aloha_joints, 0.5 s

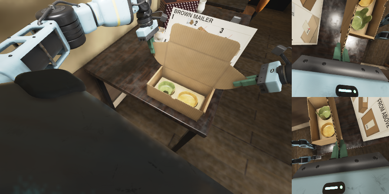R joints 105 20 -72 52 -71 73 -67, 662 -78 174, -1 65 -76, 100 2 -1, 2. L joints 112 40 -83 55 -76 83 -74, 648 322 168, 1 -36 -93, -100 -5 1, 2. Torso joints 376. Base. Head 35 57. Camera 183 40 565, 45 31 -84, 58 -82 0
[1.948, 0.701, -1.450, 0.956, -1.320, 1.446, -1.292, 0.02, 1.827, 0.354, -1.262, 0.908, -1.244, 1.273, -1.165, 0.02, 0.376, 0.000, 0.000, 0.000, 0.614, 0.993]

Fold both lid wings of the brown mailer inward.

[1.940, 0.852, -1.467, 1.276, -1.394, 1.296, -0.823, 0.00, 1.822, 0.549, -1.375, 1.358, -1.427, 0.952, -0.607, 0.00, 0.375, 0.000, 0.000, 0.000, 0.614, 0.993]
